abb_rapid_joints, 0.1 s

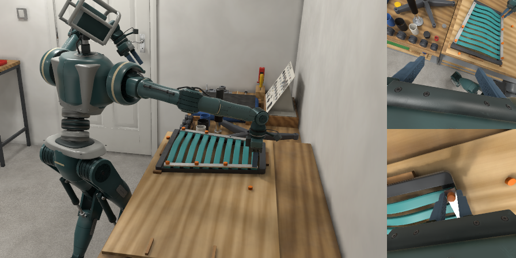R joints 84 96 -103 62 -80 73 29, 255 -726 860, 0 0 -100, -91 -42 0, 23. L joints 109 30 -71 125 -82 72 -135, 323 -36 1160, 26 -54 -80, -86 -51 7, 110. Torso joints 380. Base. Camera -1173 -1342 1641, 77 50 -38, 55 -83 3
T_ROB_R: MoveAbsJ [83.5,96.4,-103.4,61.7,-79.6,72.8,29.1], vmax, fine, tool0;
T_ROB_R: g_MoveTo 23.1;
T_ROB_L: MoveAbsJ [109.2,29.5,-71.2,125.0,-81.8,72.5,-135.5], vmax, fine, tool0;
T_ROB_L: g_MoveTo 110.0;
Set_torso [380.4];
Set_base [0.0,0.0,0.0];

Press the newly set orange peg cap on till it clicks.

T_ROB_R: MoveAbsJ [84.1,97.1,-101.4,62.4,-81.1,74.9,29.5], vmax, fine, tool0;
Set_base [-0.1,0.2,0.0];
